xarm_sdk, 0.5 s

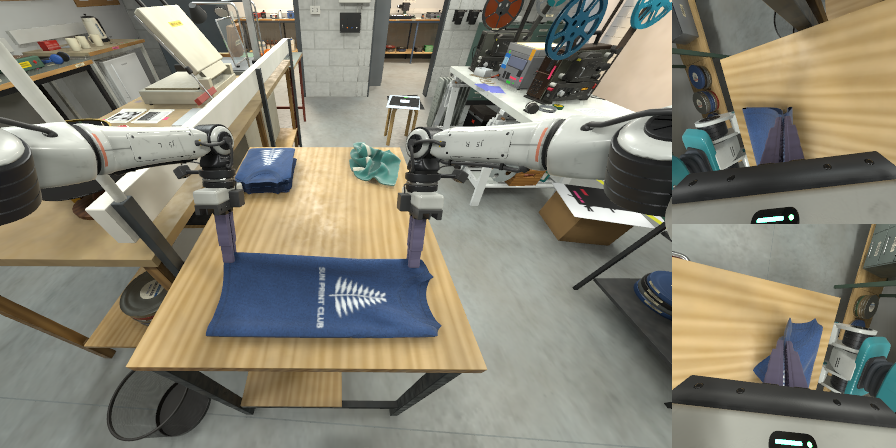R 473 -179 870, -46 0 -89, -89 1 46, 4. L 488 252 869, -46 1 -89, 89 0 -46, 4. Base. Head 0 45. Camera 151 0 1314, 71 0 -71, 0 -100 0
right.set_servo_cartesian([473.1, -179.3, 869.8, 152.4, -0.1, -90.5])
right.set_gripper_position(25)
left.set_servo_cartesian([487.6, 252.5, 869.3, -152.6, -0.2, 89.6])
left.set_gripper_position(25)
base.move(0.0, 0.0, 0.0)
head.move(0.0, 45.1)

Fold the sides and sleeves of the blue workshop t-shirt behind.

right.set_servo_cartesian([490.2, -179.7, 847.5, 150.8, -0.1, -90.1])
right.set_gripper_position(6)
left.set_servo_cartesian([505.7, 252.9, 846.7, -150.9, -0.2, 89.5])
left.set_gripper_position(20)
base.move(0.0, -0.1, 0.0)
